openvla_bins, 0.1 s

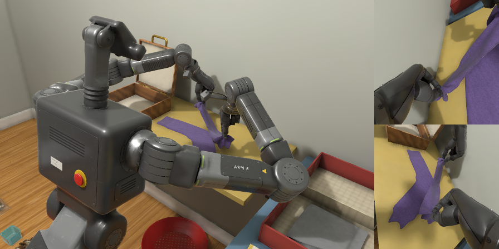R 134 32 1158, -3 92 39, -4 -40 92, 0, tips 14 38 125, 17 52 126, 6 45 63, -10 43 56, -22 42 51. L 67 -101 1373, -11 77 63, -99 -8 -8, 0, tips 14 -35 125, 17 -50 125, 6 -45 63, -10 -43 56, -22 -42 51. Base. Camera 733, 3 -85 -52

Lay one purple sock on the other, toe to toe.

123 135 128 121 128 128 0 128 128 128 128 128 128 128 128 128 128 128 128 128 128 128 125 134 129 129 127 130 0 128 128 128 128 128 128 128 128 128 128 128 128 128 128 128 128 128 128
